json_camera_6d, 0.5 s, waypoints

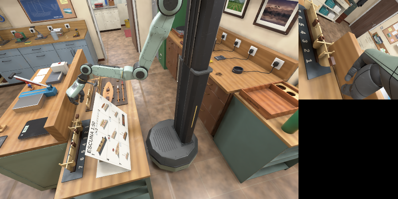R -508 17 973, -17 61 77, -68 50 -54, 2, tips 19 41 149, 22 72 150, 8 53 89, -13 48 80. Base. Camera 796, -7 -73 -68
{"arm": {"position": [-0.508, 0.017, 0.973], "rotation": [0.715, 0.614, -0.335, -0.680, 0.496, -0.540], "gripper": 0.002, "thumb": [0.019, 0.041, 0.149], "index": [0.022, 0.072, 0.150], "middle": [0.008, 0.053, 0.089], "ring": [-0.013, 0.048, 0.080]}, "base": [0.000, 0.000, 0.000]}

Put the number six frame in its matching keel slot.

{"arm": {"position": [-0.511, -0.016, 1.016], "rotation": [0.318, 0.761, -0.565, -0.948, 0.250, -0.197], "gripper": 0.003, "thumb": [0.019, 0.041, 0.149], "index": [0.021, 0.072, 0.150], "middle": [0.008, 0.053, 0.089], "ring": [-0.013, 0.049, 0.079]}, "base": [0.000, 0.000, 0.000]}
